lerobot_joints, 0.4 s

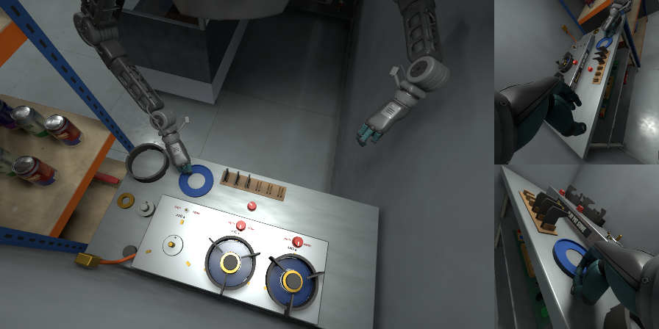R joints -22 40 -33 103 -30 -19 59, 342 -200 0, 23 8 -97, 91 33 24, 0, tips 17 38 106, 19 51 107, 6 44 65, -10 41 58. L joints -44 63 32 119 90 -56 -59, 380 414 259, 14 10 -98, -49 87 2, 36, tips 15 -22 124, 24 -72 126, 7 -72 126, -10 -40 66. Torso joints 530. Base. Camera 744 -35 917, -41 7 -91, 8 100 4
{"right_j1.pos": -21.7, "right_j2.pos": 39.6, "right_j3.pos": -33.3, "right_j4.pos": 102.6, "right_j5.pos": -29.7, "right_j6.pos": -19.3, "right_j7.pos": 59.1, "right_grip.pos": 0, "right_thumb_x.pos": 17.1, "right_thumb_y.pos": 38.2, "right_thumb_z.pos": 106.3, "right_index_x.pos": 19.5, "right_index_y.pos": 51.3, "right_index_z.pos": 107.4, "right_middle_x.pos": 6.3, "right_middle_y.pos": 44.1, "right_middle_z.pos": 65.2, "right_ring_x.pos": -10.1, "right_ring_y.pos": 41.3, "right_ring_z.pos": 57.5, "left_j1.pos": -44.3, "left_j2.pos": 62.9, "left_j3.pos": 31.9, "left_j4.pos": 119.3, "left_j5.pos": 89.7, "left_j6.pos": -56.5, "left_j7.pos": -58.6, "left_grip.pos": 37, "left_thumb_x.pos": 14.8, "left_thumb_y.pos": -21.5, "left_thumb_z.pos": 124.5, "left_index_x.pos": 24.2, "left_index_y.pos": -72.1, "left_index_z.pos": 125.8, "left_middle_x.pos": 6.7, "left_middle_y.pos": -72.4, "left_middle_z.pos": 125.6, "left_ring_x.pos": -9.9, "left_ring_y.pos": -40.5, "left_ring_z.pos": 65.6, "t1.pos": 529.9, "forward.pos": 0.0, "left.pos": 0.0, "turn_left.pos": 0.0}

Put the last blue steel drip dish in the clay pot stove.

{"right_j1.pos": -22.8, "right_j2.pos": 45.3, "right_j3.pos": -33.4, "right_j4.pos": 111.7, "right_j5.pos": -25.0, "right_j6.pos": -24.9, "right_j7.pos": 58.0, "right_grip.pos": 0, "right_thumb_x.pos": 21.2, "right_thumb_y.pos": 62.2, "right_thumb_z.pos": 87.6, "right_index_x.pos": 24.4, "right_index_y.pos": 29.5, "right_index_z.pos": 88.7, "right_middle_x.pos": 6.3, "right_middle_y.pos": 44.6, "right_middle_z.pos": 63.3, "right_ring_x.pos": -10.1, "right_ring_y.pos": 42.5, "right_ring_z.pos": 55.9, "left_j1.pos": -43.7, "left_j2.pos": 63.5, "left_j3.pos": 31.2, "left_j4.pos": 119.1, "left_j5.pos": 89.7, "left_j6.pos": -56.1, "left_j7.pos": -58.3, "left_grip.pos": 37, "left_thumb_x.pos": 14.8, "left_thumb_y.pos": -20.9, "left_thumb_z.pos": 124.4, "left_index_x.pos": 24.2, "left_index_y.pos": -72.2, "left_index_z.pos": 125.8, "left_middle_x.pos": 6.6, "left_middle_y.pos": -72.5, "left_middle_z.pos": 125.6, "left_ring_x.pos": -9.8, "left_ring_y.pos": -40.5, "left_ring_z.pos": 65.7, "t1.pos": 530.0, "forward.pos": 0.0, "left.pos": 0.0, "turn_left.pos": 0.0}
